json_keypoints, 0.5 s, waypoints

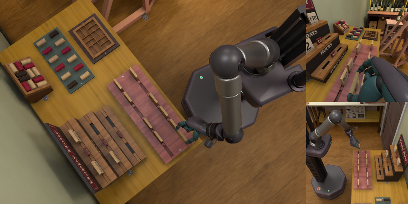R 461 142 157, 57 12 -81, 21 -98 0, 34, tips 15 13 124, 15 80 125, 6 44 66, -10 40 59, -21 40 53. Base. Camera 626 193 1465, -8 -18 -98, -90 43 0
{"arm": {"points": [392.6, 127.0, 254.3, 455.8, 168.2, 157.1, 467.0, 114.9, 157.0], "thumb": [14.9, 12.6, 124.2], "index": [15.2, 80.1, 125.3], "middle": [6.3, 44.1, 66.5], "ring": [-9.6, 40.3, 58.9], "little": [-21.2, 39.7, 53.3]}, "base": [0.0, 0.0, 0.000]}

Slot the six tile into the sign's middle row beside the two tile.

{"arm": {"points": [485.4, 69.0, 334.2, 550.2, 103.0, 237.1, 558.4, 64.3, 237.1], "thumb": [16.0, 31.0, 121.4], "index": [17.0, 62.5, 122.5], "middle": [6.3, 45.1, 62.9], "ring": [-10.5, 42.2, 56.1], "little": [-21.2, 40.7, 51.3]}}
